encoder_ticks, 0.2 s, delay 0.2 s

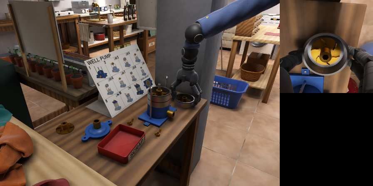R joints 39 132 -69 116 -57 19 -43, 207 -844 30, 0 0 -100, -63 78 0, 98, tips 0 -64 177, 15 57 178, -15 56 178. Torso joints 465. Base. Camera 682 -1 554, -23 -86 -46, -97 26 -1
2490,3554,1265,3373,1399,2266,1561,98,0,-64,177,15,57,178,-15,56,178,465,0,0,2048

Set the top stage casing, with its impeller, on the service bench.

2491,3550,1259,3374,1405,2259,1563,97,0,-66,177,15,57,178,-15,56,178,465,0,0,2048
